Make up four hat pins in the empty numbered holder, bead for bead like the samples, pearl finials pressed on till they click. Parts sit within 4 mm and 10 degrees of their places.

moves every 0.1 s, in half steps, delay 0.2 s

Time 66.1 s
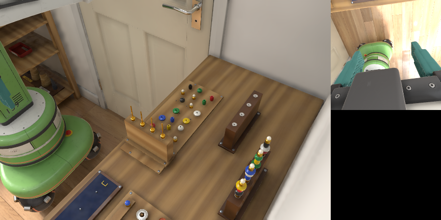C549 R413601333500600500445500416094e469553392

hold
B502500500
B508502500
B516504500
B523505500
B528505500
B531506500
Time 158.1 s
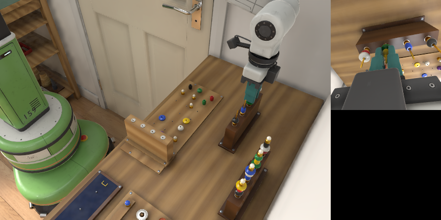C549 R556645386500600500440500420012e496571441

hold
hold
hold
R500496500
R500478500
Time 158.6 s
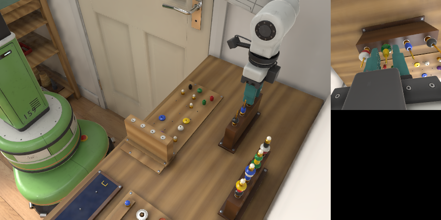C549 R556644386500600500440500420027e496571441

R497458500500498500500e505474513
R482444499500494500500
R465442497500488500500
R447460495500478500500
R436484495500470500500
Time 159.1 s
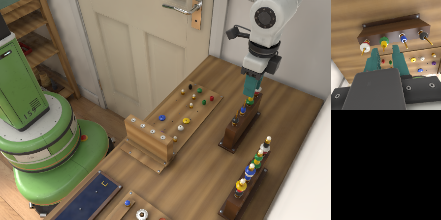C549 R552634386500600500443500418027e496566446

R429504494499466501500
R430512493499464501500e484516532
R432520494500464503500e485518525
R433524496501464501500e484520523
R435530494500464500500
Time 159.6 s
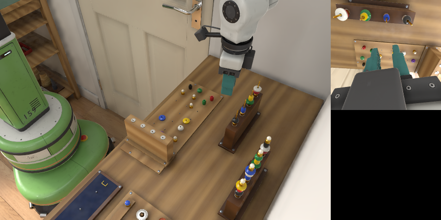C549 R534634384500600500471500404027e492569455

R437532494500462500500
R442536495499462501500
R445542495499464501500
R447546495500464500500
R452550496501464501500
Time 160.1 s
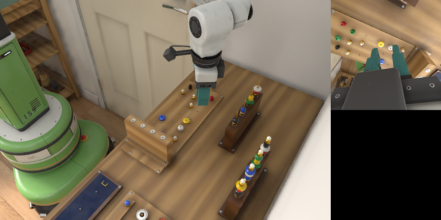C549 R518644383500600499504499400027e487578459

R457554496501464501500e480538501
R463556496500466500500
R472552498500472500500
R482542499500480500500
R493524499500490500500
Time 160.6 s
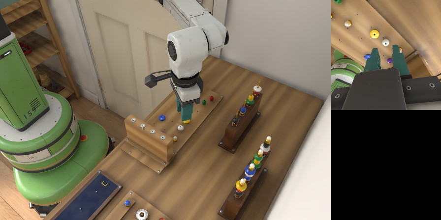C549 R508658382500600500535500406027e481589459

R497508500
hold
R500498500500500500500
R500502500
R500516500
R500534500
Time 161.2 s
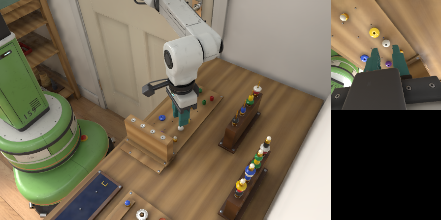C549 R507661382500600500539500408027e479592459

R499540499
R499538499
R499528501e497506497
R500518500
R500508500
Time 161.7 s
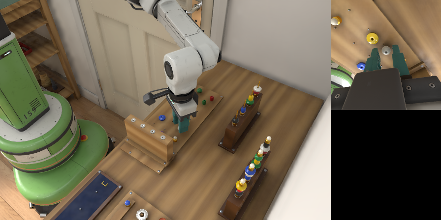C549 R507670382500600500539500408027e477595457

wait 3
R500498500500500500474
hold
hold
R500500500
hold
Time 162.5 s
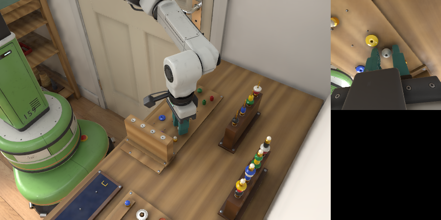C549 R507671382500600500539500408026e478595457

hold
hold
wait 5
R500476500
R500450500
R506430500500510500500
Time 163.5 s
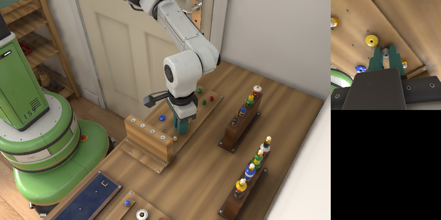C549 R507671382500600500539500408016e478595457

R511424500500522500500e526456507
R520424496500530500500e530448503
R527430498500536500500e530450497
R537436496500538500500e528452493
R542440495500540500500e528452490
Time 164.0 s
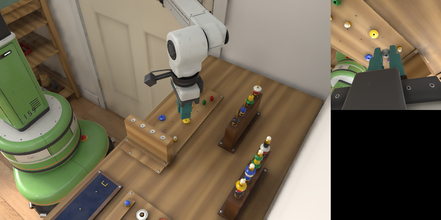C549 R510653381500600500523500403016e482586459

R546444494500540500500
R551448495500538500500
R558454493500538500500
R562460495500540500500
R566466493500540500500
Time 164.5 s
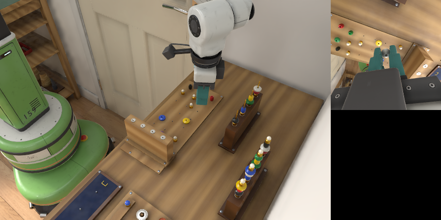C549 R524636380500600500484500401016e491572455

R568470494500540500500
R569480493499538499500
R570490492500538497500e518476460
R562502492501532499500e515480460
R549506497500524500500
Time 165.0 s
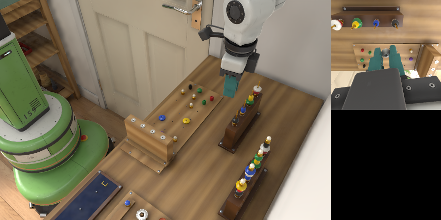C549 R542630378500600500450500414016e496565446

R528506499499514499500
hold
hold
hold
R500514500
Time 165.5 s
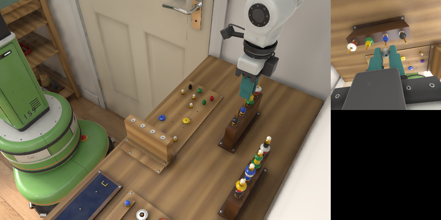C549 R549631377500600500440500420016e497564442

R501530499
R501534499
R500530500
R499536501
R499540501
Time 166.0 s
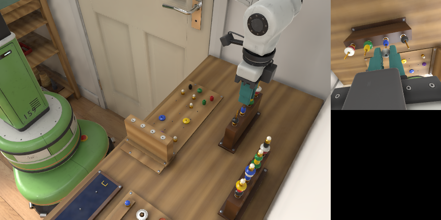C549 R549637377500600500440500420016e497567441

R500526500
hold
R500502500
hold
R500502500500500500510
R500502500500500500508
hold
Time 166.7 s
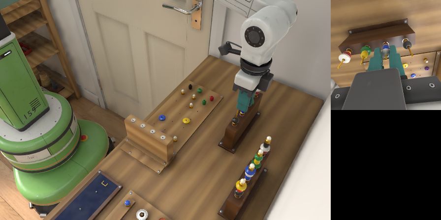C549 R549643377500600500440500420016e496571439

hold
hold
hold
R499494501
R499476501
R496460507
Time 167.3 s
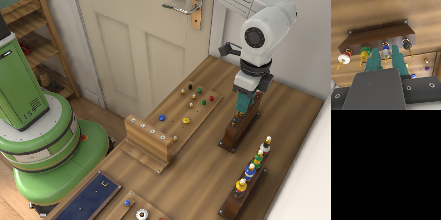C549 R549643377500600500440500420024e496571439

R483464539500504500500e495480547
R469484572500506500500e481490580
R461508589500508500500e470504592
R460532588501512501500
R461550584501512501500
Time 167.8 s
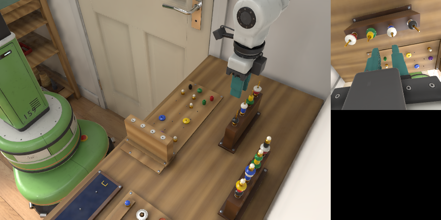C549 R545637388501600500438500422024e494568449

R466560578500512500500
R469572566500512500500
R474576555500510500500
R483566536500508500500e477526517
R492548520500506500500
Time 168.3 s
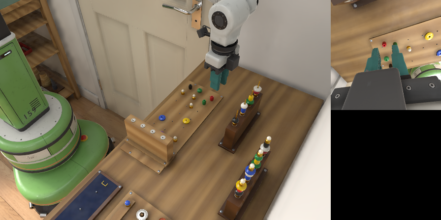C549 R535653408500600500429500429024e483575468

R498526509
hold
hold
hold
hold
hold
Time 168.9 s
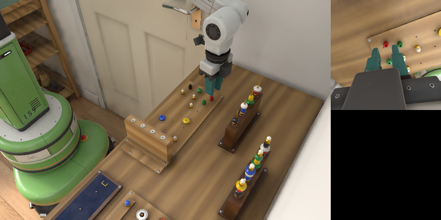C549 R534661412500600500427500432024e479580470

R499498499
hold
R500498500
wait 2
R500516500500500500497
R500532500
R499540499
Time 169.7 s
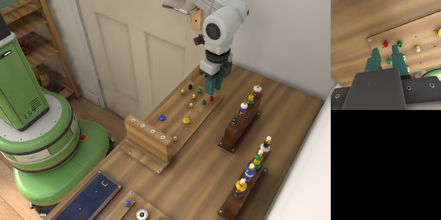C549 R534662412500600500427500432024e479580470

R500536500
R500526500
R500516500500500500500
R499508499
hold
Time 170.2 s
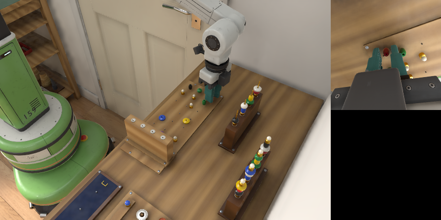C549 R534670412500600500427500432021e479585467

hold
hold
R500498500500500500479
hold
hold
R499500501
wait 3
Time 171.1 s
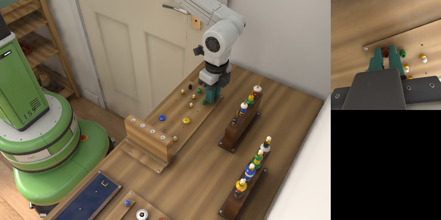C549 R534671411500600500427500432013e479585467

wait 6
R500502500
hold
hold
R500478500
R499452499
R501422490500498500500e513458515
R505406480500494500500e522448509
R508400464500492500500
